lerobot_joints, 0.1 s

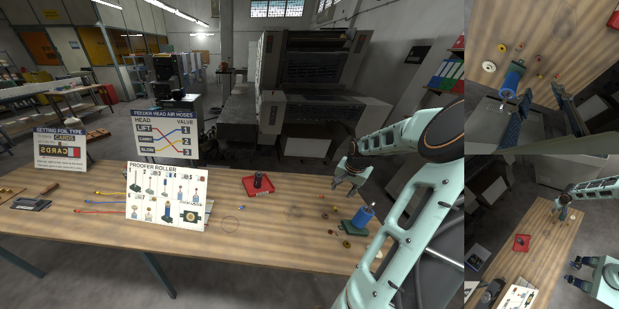R joints 42 28 19 100 -25 35 32, 545 -289 211, 27 -23 -94, 65 76 0, 49. Torso joints 435. Base. Camera 8 146 730, 82 9 -56, 11 -99 0
{"j1.pos": 42.1, "j2.pos": 28.1, "j3.pos": 19.3, "j4.pos": 100.0, "j5.pos": -24.5, "j6.pos": 35.2, "j7.pos": 32.3, "grip.pos": 36, "t1.pos": 435.1, "forward.pos": 0.0, "left.pos": 0.0, "turn_left.pos": 0.0}

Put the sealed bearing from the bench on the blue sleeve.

{"j1.pos": 38.5, "j2.pos": 32.8, "j3.pos": 15.6, "j4.pos": 102.0, "j5.pos": -27.6, "j6.pos": 28.7, "j7.pos": 36.5, "grip.pos": 36, "t1.pos": 435.1, "forward.pos": 0.0, "left.pos": 0.1, "turn_left.pos": 0.0}
